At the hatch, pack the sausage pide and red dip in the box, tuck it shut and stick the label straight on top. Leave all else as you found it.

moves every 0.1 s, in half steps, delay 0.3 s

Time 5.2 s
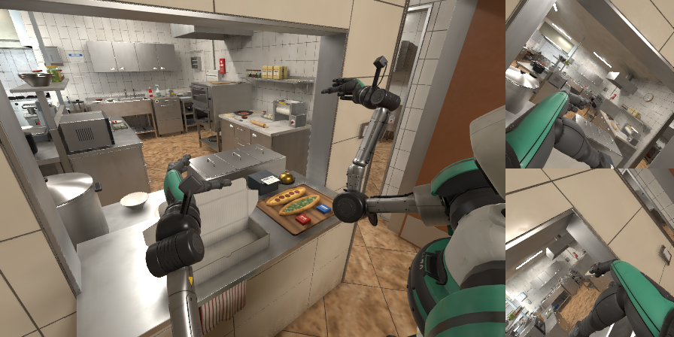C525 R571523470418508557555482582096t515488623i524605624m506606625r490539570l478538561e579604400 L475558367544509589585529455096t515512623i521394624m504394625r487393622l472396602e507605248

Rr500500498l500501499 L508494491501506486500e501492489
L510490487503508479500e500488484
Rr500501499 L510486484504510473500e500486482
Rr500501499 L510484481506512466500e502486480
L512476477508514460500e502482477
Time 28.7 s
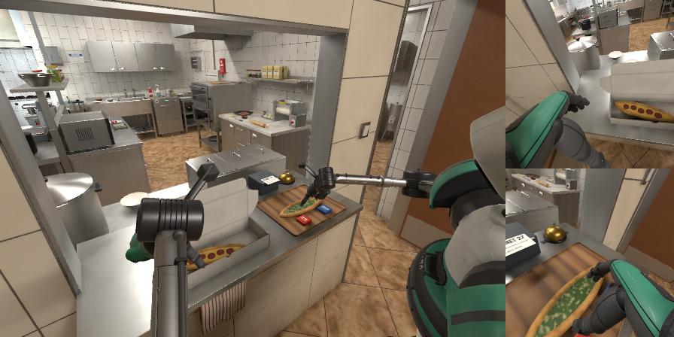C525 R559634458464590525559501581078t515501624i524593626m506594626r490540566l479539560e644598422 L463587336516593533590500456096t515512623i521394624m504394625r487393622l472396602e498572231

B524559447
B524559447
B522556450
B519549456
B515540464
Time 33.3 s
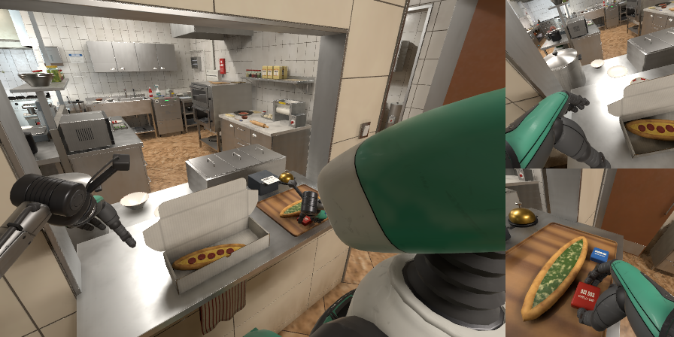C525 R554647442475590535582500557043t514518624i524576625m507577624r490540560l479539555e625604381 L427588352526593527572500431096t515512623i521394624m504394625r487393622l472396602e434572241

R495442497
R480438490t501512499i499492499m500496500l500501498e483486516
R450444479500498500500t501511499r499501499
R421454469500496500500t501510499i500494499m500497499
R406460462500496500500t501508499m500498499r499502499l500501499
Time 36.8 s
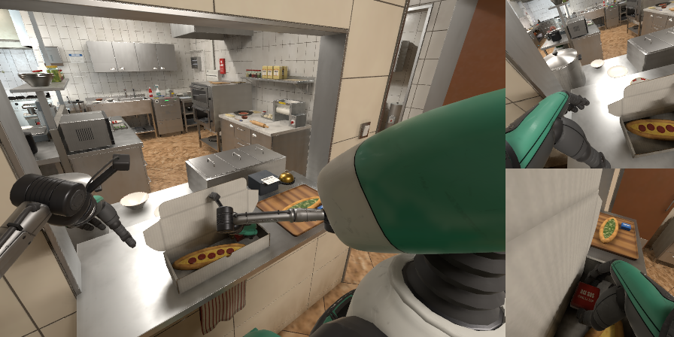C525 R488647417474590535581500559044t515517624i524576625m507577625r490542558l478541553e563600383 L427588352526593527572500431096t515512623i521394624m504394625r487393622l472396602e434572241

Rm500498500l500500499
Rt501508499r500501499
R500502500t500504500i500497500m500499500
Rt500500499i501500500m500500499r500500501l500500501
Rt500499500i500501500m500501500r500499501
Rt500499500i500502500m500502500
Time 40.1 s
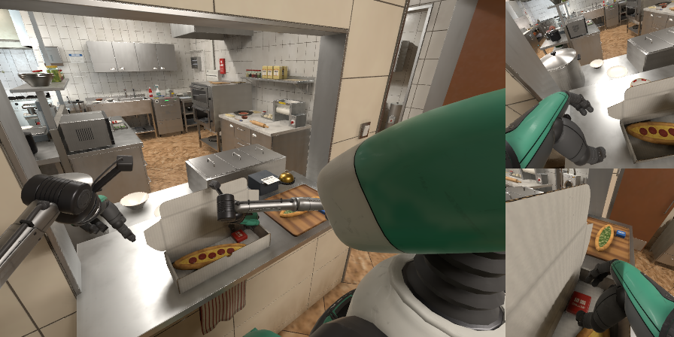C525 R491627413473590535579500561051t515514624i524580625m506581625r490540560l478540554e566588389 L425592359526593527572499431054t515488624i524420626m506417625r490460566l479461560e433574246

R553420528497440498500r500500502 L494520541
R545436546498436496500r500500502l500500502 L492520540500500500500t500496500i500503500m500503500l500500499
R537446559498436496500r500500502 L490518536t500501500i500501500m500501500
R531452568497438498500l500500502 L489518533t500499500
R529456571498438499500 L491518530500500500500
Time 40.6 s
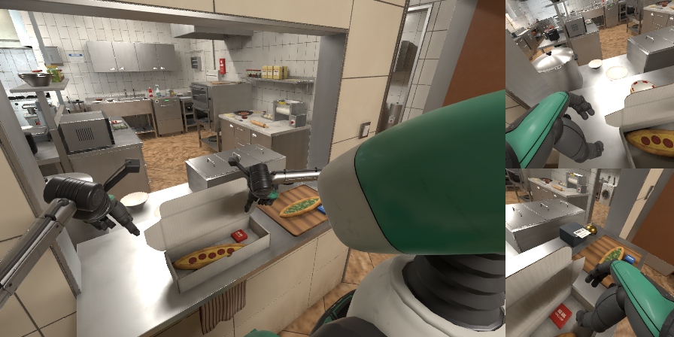C525 R503608416463591519546500589051t515514624i524580625m506580625r490540565l478540557e593573397 L424597368527593527572499431046t515484624i524423626m506423625r490460566l479461560e432576255

R521470569500436500500e574490486 L493514526
R513486564500438500500l501499501 L495512523
R502502555500442500500 L496510519
R494514545501450498500 L495512516
R491518534501460498500 L494508513
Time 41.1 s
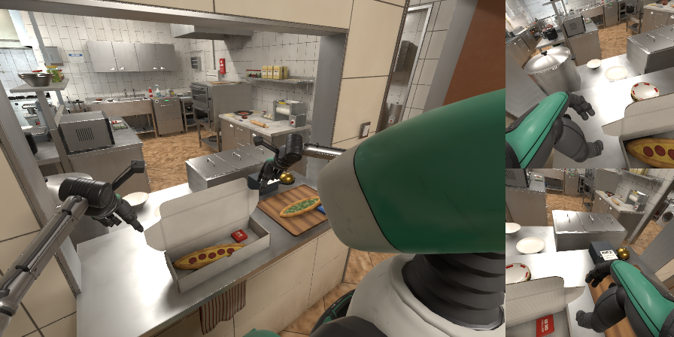C525 R509599433461592495491501600051t515514624i524580625m506580625r490540566l478540559e613571394 L422601375527593526572499431045t515483624i524424626m506423625r490460566l479461559e432577262

R491514523500470500500 L496506511
R494510513500482500500
hold
hold
hold
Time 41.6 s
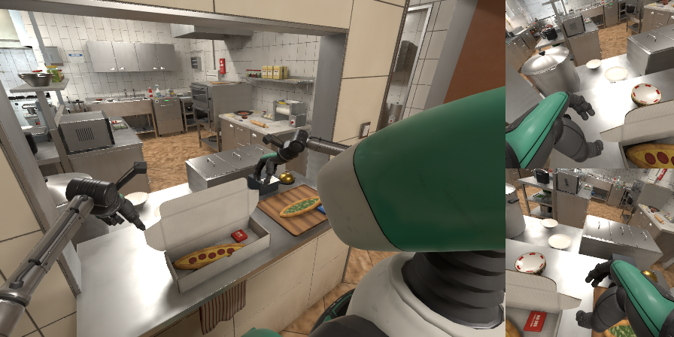C525 R507603441466593483459501591051t515514624i524580625m506580625r490540566l479539559e613573394 L421603379527593526572499431045t515483624i524424626m506423625r490460566l479461559e432578265

L500500500
hold
hold
L498500499
hold
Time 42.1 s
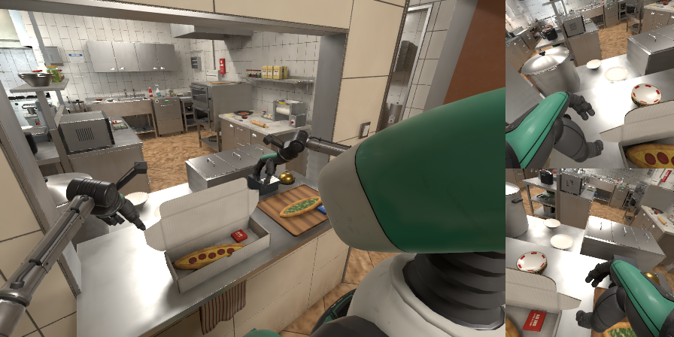C525 R507603441466593484459501591051t515514624i524580625m506580625r490540566l479539559e613573394 L421603379527593527572499431045t515483624i524424626m506423625r490460566l479461559e432578265

hold
hold
R490512494t500504500i500496500m500497500 L509510508t500496500i500505500m500504500
R480526490t500509500i500490500m500491500 L520524514497500501500t500491500i500510500m500510500
R477534488498498499500t500512500i500488500m500489500 L523532516t500488500i500511500m500512500
R480534490t500511500i500488500m500489500 L518532516t500495499i500503499m500502499
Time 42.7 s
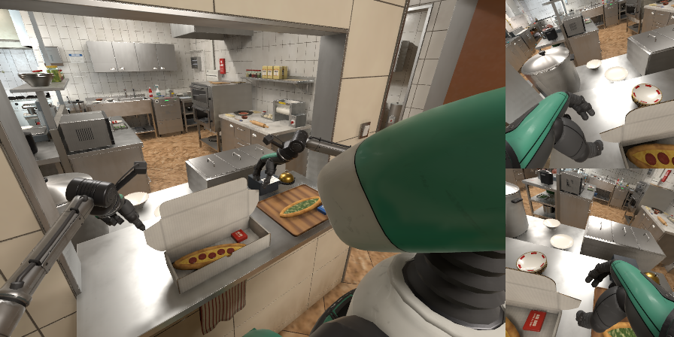C525 R507603441466593484459501591051t515514624i524580625m506580625r490540566l479539559e613573394 L420603379527593527572499431045t515483624i524424626m506424625r490460566l479461559e432579266

R484532492t500508500i500494500m500496500 L516530512t501484496i499508498m500507497r500499498l500499498
R488528493t500502500i500496500m500496500 L512528507t500498500i500502500m500502500r500499500l501500500
R496518495t500502500m500497500 L507516504t500494498i500504499m500505499r500500499
R499506497i500497500m500498500 Lt501485495i499509498m500509498r500500498l500500498
Rt500501500i500500499m500499500 L500498500t500501500i500501500m500500501r500500501l500500501
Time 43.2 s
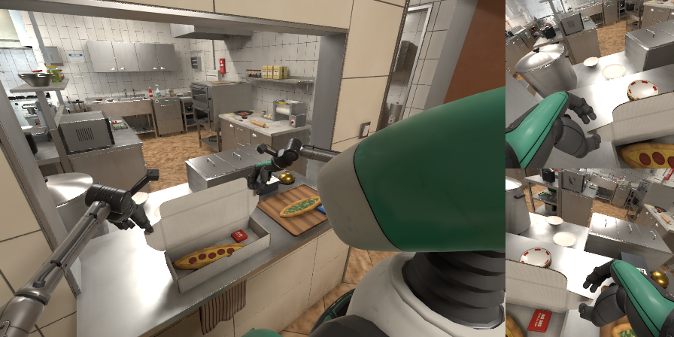C525 R502611438467593483458502591024t515528624i524565626m506567625r490540566l479539559e609576395 L425611382527593525572498431017t516468623i523436624m506435624r490460565l479461558e433582268

Rt500503500i500499500m500499500 Lt500494499i500503500m500503500r500500499l500500499
Rt500501500i500501500 Lt499512504i501494502m500494502r500500502l500500502
Lt499508503
hold
R500498500 L501498498i500498500
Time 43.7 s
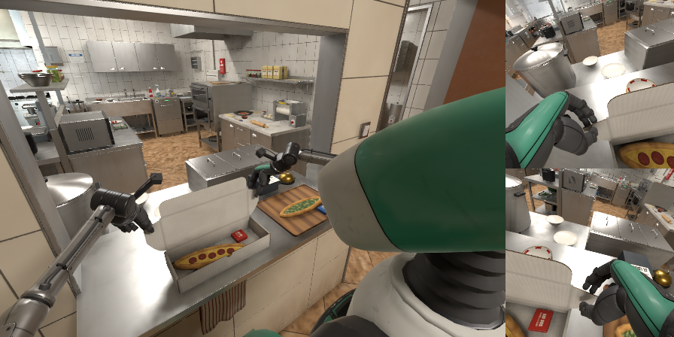C525 R502613438467593483458502591019t515530624i524563625m506564625r490540566l479539559e609576395 L426613383527593525572498431007t516462622i523441624m506440624r490460565l479461559e433582268

Rm500501500
hold
hold
Rt500502500i500497500m500498500 Lt500496500i500502500m500502500
Rt500504500i500495500m500496500 Lt500493500i500504500m500504500
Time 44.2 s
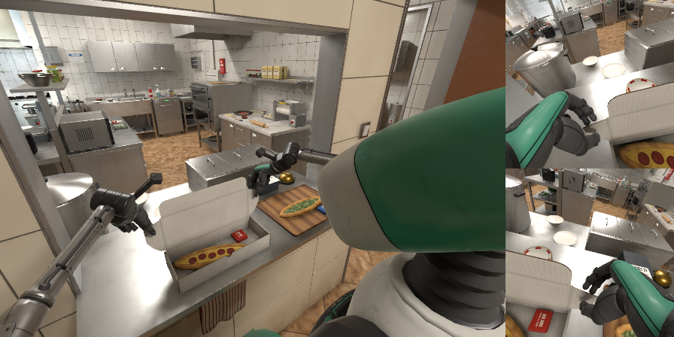C525 R502613438467593483458502591020t515530624i524564625m506565625r490540566l479539559e609576395 L426612383527593525572498431020t515471625i524436625m506435625r490460566l478461560e433582268

Rt500504500i500495500m500496500 Li500504500m500505500
Rt500504500i500495500m500496500 Lt500494500i500505500m500505500
Rt500504500i500495500m500496500 Lt500495500i500505500m500505500
Rt500504500i500494500m500496500 Lt500495500i500505500m500505500
Rt500504500i500494500m500496500 Lt500494500i500505500m500505500
Rt500504500i500495500m500495500 Li500505500m500505500
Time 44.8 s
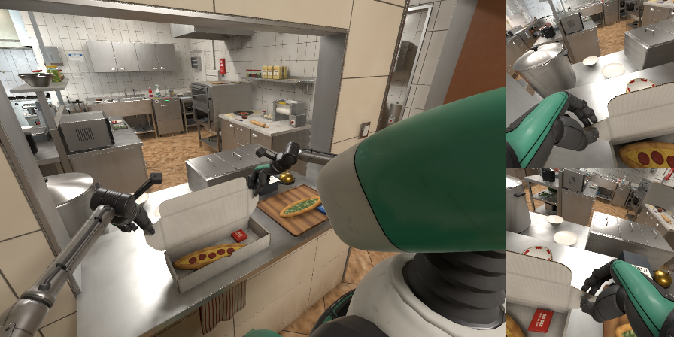C525 R502613438467593483458502591008t515535624i524557626m506559625r490540566l479539559e609576395 L426612383527593525572498431006t515463625i524442625m506442625r490460566l478461560e433582268

Rt500504500m500495500 Lt500498499i500505500m500500499
Rt500501500m500495500 Lt501494497i499501499m500502498
Rt500504499i499497499m500499499 Lt501489496i499502498m500504497r500500497l501500498
Rt501509497i498495498m500498498r500500498l500501498 Lt502486495i499503497m500506497
Rt501513495i498494497m500497497r500500497 Lt501488496r500500497l501500497
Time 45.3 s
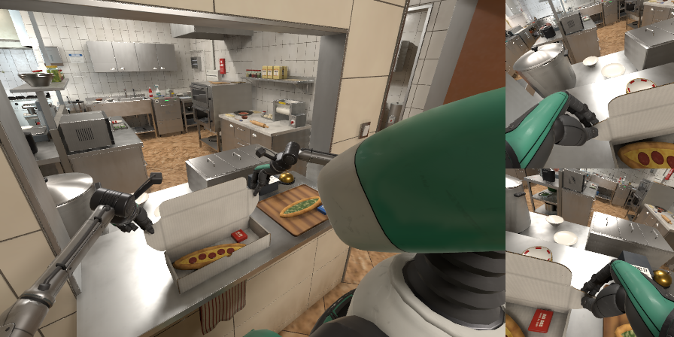C525 R502613438467593483458502591000t515538625i524551626m506554626r490540566l479539559e609576395 L426612382527593525572498431000t515460625i524447626m506444625r490460566l478461560e433582268

Rl501500497 Lr500500497l501500497
Ri498493498m499495498r500500497l501500498 Li499504499r500500497
Rr500500497l501500498 Lr500500497l500500498
Rl500500498 Lr500500497l500500498
Rr500500497l500500498
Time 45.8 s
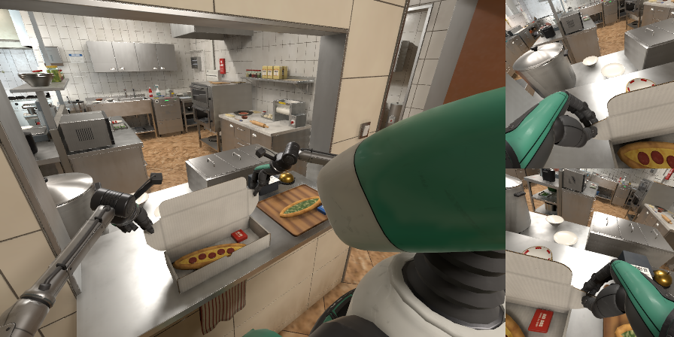C525 R502613438467593483458502591000t515540624i524551626m506554625r490540563l479539556e609576395 L426613383527593525572498431000t515458624i524446625m507444625r490460561l479461556e433582268

R501498498500502500500 L498498499500498500500m499506497r500499497l500499498
R505498496499512502500i499494498r500500497l500501498 L500498496501490498500
R507500492498522503500 L505498491504478498500
R509500489500530504500e508494498 L509498489504470498500t502489496r499499499l500499499e497494489
R509500485500534504500r499501499l500501498e504490500 L510498487504466498500
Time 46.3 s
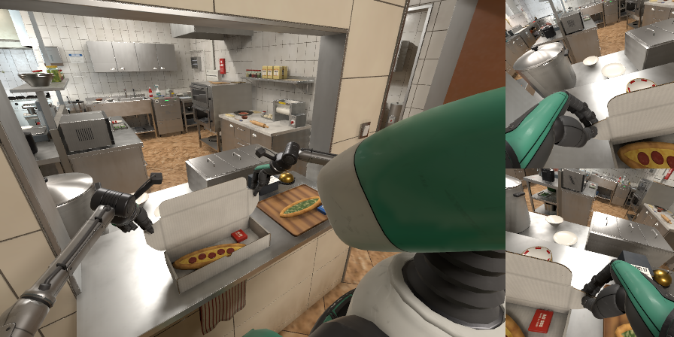C525 R502613437466592483461502592000t515539624i523550626m506554625r491540559l479540553e610576395 L426612383526593526574498433000t515458624i524447625m506444625r490459558l479460553e433582268

R508500484500536504500e497498501 L512498488504464498500
R505500484498536503500e492500502 L512500491504462498500m500507497r500499499l500499499
R503500483499536502500r500501499e485502502 L516498493504462498500
R500502481501536503500e479504504 L519502493504464498500
R497500477500536504500e476502504 L520498494503464499500
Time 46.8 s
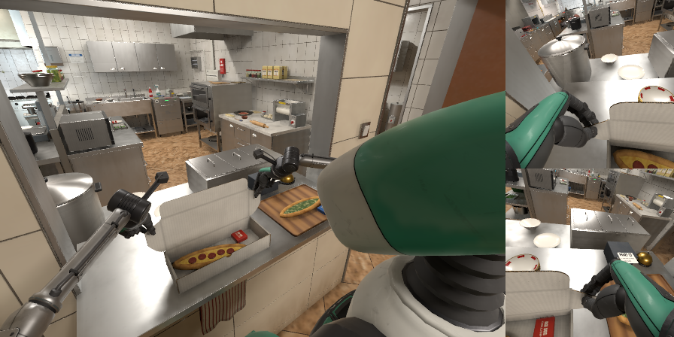C525 R503612435458591494490501599000t514539624i524549625m506554625r490541557l478541551e611575395 L428612380519591537591499458000t514458624i524447625m506443625r490458557l478459552e433581267

R497502475500536504500t503512496m500494497r500502499e474502505 L525502494504464500500
R497502470502536504500 L528500496504464500500
R495502469502536504500 L531500495507464500500
R494506464503534507500 L536506494507466500500
R494510459506530509500 L540510492510468503500i498507497m499504498r500499500
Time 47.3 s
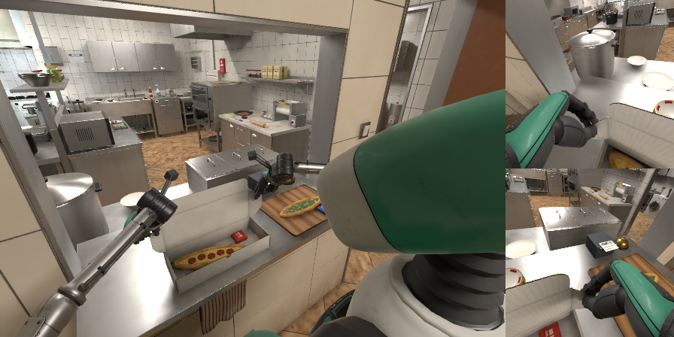C525 R504613430456589510523501597000t514539624i524550626m506554625r490543556l478541551e605576396 L432612378505589544599499490000t515458624i524445625m507445625r490458556l478458551e434583272

R498516457513522513500 L542514488515478509500i498507497m499503499
R503522457518512516500i497491497m500497499 L543520484521488512500
R509528459522504518500 L536526480523496516500
R509534461524498519500m500499500 L531532476525502517500t498490496m500501500
R511540467525492517500e526522492 L528534477526508518500e497518463
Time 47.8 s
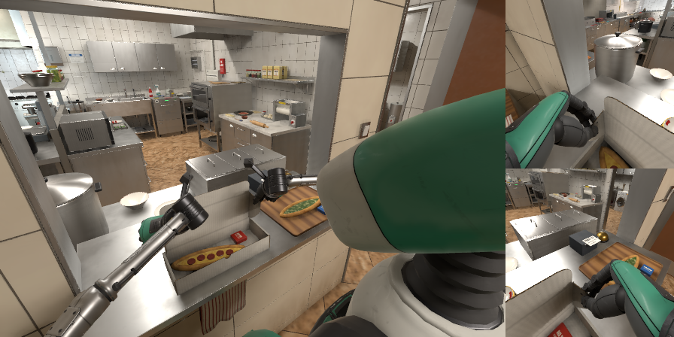C525 R504615422451582529546496589000t516539624i525553627m506551624r490543556l478541551e601580396 L440614376488583555599504515000t517458624i524441626m506448624r490457556l478458551e435587276

R513542471526488518500e528520492 L524538479525510520500
R511546474527486517500t498511497m500498499 L520540482525514520500t496491497m500499500
R509548477527484517500 L518542485525516520500
R509550482526484516500 L517546487524518522500t496492497m500502499
R507552485527484514500e528546482 L516546489524518522500
